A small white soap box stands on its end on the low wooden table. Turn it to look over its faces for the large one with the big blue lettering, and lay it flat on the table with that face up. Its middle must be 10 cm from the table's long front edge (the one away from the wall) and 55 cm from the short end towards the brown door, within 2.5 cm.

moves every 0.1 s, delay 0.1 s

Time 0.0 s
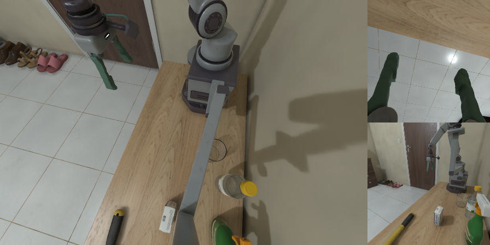C566 R452572323500600500477500403100

hold
R502504491499501497500
R506509478499501492500
R508514466498502488500
R510517457497503485500
R511519454497504484500
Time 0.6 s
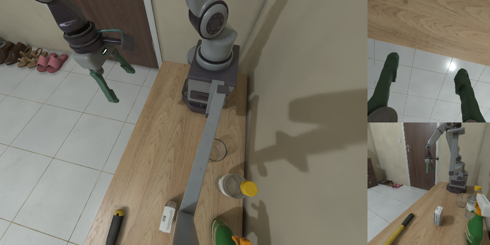C566 R455577312514599497474501403100

R512520452498504484500
R512520451497505484500
R512519451497505484500
R511520450497505485500
R511520450496506486500
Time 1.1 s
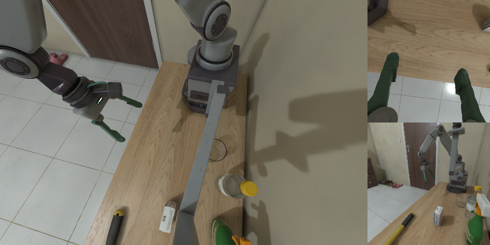C566 R461587286542590492468507406100

R511519451495506486500
R511519451495505486500
R511519450495505486500
R511519450494505487500
R510518452493504488500
